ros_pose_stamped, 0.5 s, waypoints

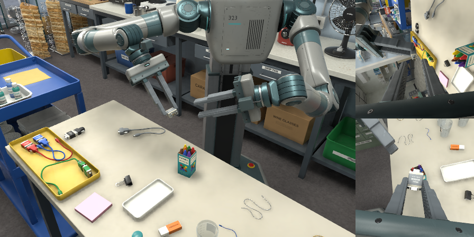R 554 -325 205, 46 47 -76, 47 -85 -24, 30. L 596 -229 232, -24 -90 -35, 17 32 -93, 32. Camera 1348 -316 680, -84 2 -54, 3 100 0
right_pose: {position: {x: 0.5536, y: -0.3253, z: 0.2047}, orientation: {x: -0.917, y: -0.194, z: -0.290, w: 0.192}}
right_gripper: {position: 0.0299}
left_pose: {position: {x: 0.5965, y: -0.2291, z: 0.2324}, orientation: {x: -0.140, y: -0.809, z: 0.568, w: 0.053}}
left_gripper: {position: 0.0319}

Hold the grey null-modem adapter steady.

right_pose: {position: {x: 0.5683, y: -0.2867, z: 0.2176}, orientation: {x: -0.906, y: -0.230, z: -0.308, w: 0.174}}
right_gripper: {position: 0.0009}
left_pose: {position: {x: 0.5961, y: -0.2288, z: 0.2327}, orientation: {x: -0.140, y: -0.809, z: 0.568, w: 0.052}}
